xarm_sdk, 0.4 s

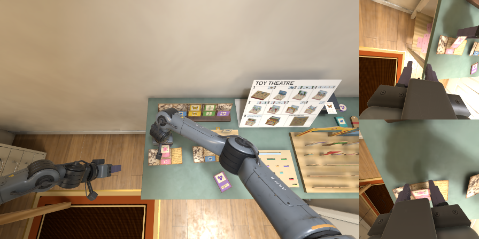R 399 80 57, -1 0 -100, 5 -100 0, 49. L 268 300 137, 17 -31 -94, -1 -95 31, 36. Base. Head 0 69. Camera 216 0 890, 36 0 -93, 0 -100 0
right.set_servo_cartesian([399.0, 79.6, 56.6, 180.0, 0.8, 3.1])
right.set_gripper_position(448)
left.set_servo_cartesian([267.8, 299.9, 136.5, 161.6, -9.4, 2.8])
left.set_gripper_position(322)
base.move(0.0, 0.0, 0.0)
head.move(-0.1, 68.8)

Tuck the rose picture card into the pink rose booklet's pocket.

right.set_servo_cartesian([400.5, 79.7, 37.4, 180.0, 0.9, 3.1])
right.set_gripper_position(430)
left.set_servo_cartesian([267.7, 300.1, 136.6, 161.6, -9.4, 2.8])
base.move(0.0, -0.2, 0.0)
